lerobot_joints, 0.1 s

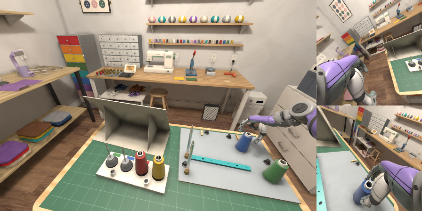R joints 75 72 -56 57 114 -53 -37, 517 -532 110, -3 17 -98, 99 17 0, 59, tips 15 10 124, 24 84 125, 6 84 125, -10 40 66. L joints 152 88 -84 108 92 -96 20, 401 418 441, 0 0 -100, -100 0 0, 40, tips 15 -9 116, 15 -84 116, 7 -43 74, -10 -40 66. Torso joints 436. Base. Camera 172 -17 560, 83 -16 -54, -19 -98 0
{"right_j1.pos": 74.9, "right_j2.pos": 72.5, "right_j3.pos": -56.4, "right_j4.pos": 57.3, "right_j5.pos": 113.8, "right_j6.pos": -52.5, "right_j7.pos": -37.2, "right_grip.pos": 62, "right_thumb_x.pos": 14.7, "right_thumb_y.pos": 9.6, "right_thumb_z.pos": 124.4, "right_index_x.pos": 23.6, "right_index_y.pos": 83.8, "right_index_z.pos": 125.4, "right_middle_x.pos": 6.4, "right_middle_y.pos": 83.6, "right_middle_z.pos": 125.4, "right_ring_x.pos": -10.0, "right_ring_y.pos": 40.3, "right_ring_z.pos": 66.0, "left_j1.pos": 152.1, "left_j2.pos": 88.5, "left_j3.pos": -83.9, "left_j4.pos": 108.3, "left_j5.pos": 91.9, "left_j6.pos": -95.5, "left_j7.pos": 20.1, "left_grip.pos": 41, "left_thumb_x.pos": 14.9, "left_thumb_y.pos": -9.4, "left_thumb_z.pos": 115.6, "left_index_x.pos": 15.0, "left_index_y.pos": -84.5, "left_index_z.pos": 116.2, "left_middle_x.pos": 6.6, "left_middle_y.pos": -43.4, "left_middle_z.pos": 74.2, "left_ring_x.pos": -10.3, "left_ring_y.pos": -40.0, "left_ring_z.pos": 65.9, "t1.pos": 436.1, "forward.pos": 0.0, "left.pos": 0.0, "turn_left.pos": 0.0}

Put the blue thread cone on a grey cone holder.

{"right_j1.pos": 73.1, "right_j2.pos": 71.3, "right_j3.pos": -56.1, "right_j4.pos": 56.0, "right_j5.pos": 114.6, "right_j6.pos": -51.1, "right_j7.pos": -38.8, "right_grip.pos": 39, "right_thumb_x.pos": 14.7, "right_thumb_y.pos": 21.6, "right_thumb_z.pos": 124.4, "right_index_x.pos": 23.6, "right_index_y.pos": 71.8, "right_index_z.pos": 125.4, "right_middle_x.pos": 6.4, "right_middle_y.pos": 71.6, "right_middle_z.pos": 125.4, "right_ring_x.pos": -10.2, "right_ring_y.pos": 40.2, "right_ring_z.pos": 65.2, "left_j1.pos": 152.1, "left_j2.pos": 88.5, "left_j3.pos": -83.9, "left_j4.pos": 108.3, "left_j5.pos": 91.9, "left_j6.pos": -95.5, "left_j7.pos": 20.1, "left_grip.pos": 41, "left_thumb_x.pos": 15.2, "left_thumb_y.pos": -9.2, "left_thumb_z.pos": 115.0, "left_index_x.pos": 15.0, "left_index_y.pos": -84.6, "left_index_z.pos": 116.3, "left_middle_x.pos": 6.6, "left_middle_y.pos": -43.4, "left_middle_z.pos": 74.3, "left_ring_x.pos": -10.3, "left_ring_y.pos": -39.9, "left_ring_z.pos": 65.4, "t1.pos": 436.1, "forward.pos": 0.0, "left.pos": 0.0, "turn_left.pos": 0.0}
